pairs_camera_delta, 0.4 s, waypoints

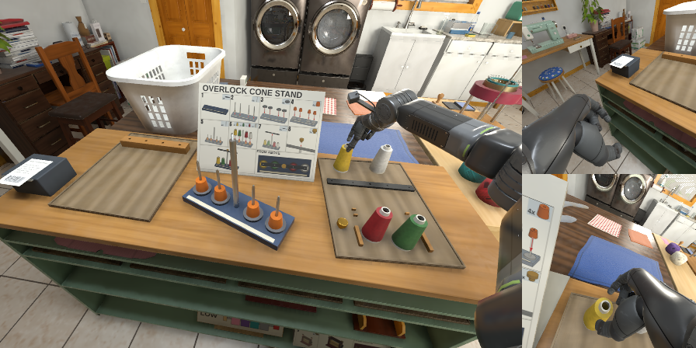R 303 -106 774, -28 67 69, 32 -61 73, 32, tips 15 15 125, 15 79 125, 6 44 74, -10 40 66, -21 39 60. L -536 182 383, 26 43 86, 79 43 -45, 26, tips 15 -19 124, 15 -75 126, 7 -43 74, -10 -41 66, -21 -39 60. Base. Head -22 36. Camera 1338, 3 -75 -66

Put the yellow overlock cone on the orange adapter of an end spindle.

R: position x=+0 y=+16 z=+14 rotation rx=+0.1 ry=+0.0 rz=+0.0 thumb thumb_x=+0 thumb_y=+0 thumb_z=+0 index index_x=+0 index_y=+0 index_z=+0 middle middle_x=+0 middle_y=+0 middle_z=+0 ring ring_x=+0 ring_y=+0 ring_z=+0 little little_x=-1 little_y=+0 little_z=-1 | L: position x=+0 y=+0 z=+0 grip=+1 thumb thumb_x=+0 thumb_y=+0 thumb_z=+0 index index_x=+0 index_y=+0 index_z=+0 middle middle_x=+0 middle_y=+0 middle_z=-1 ring ring_x=+0 ring_y=+0 ring_z=+0 little little_x=+0 little_y=+0 little_z=+0 | base forward=+0 left=+0 turn_left=+0.0
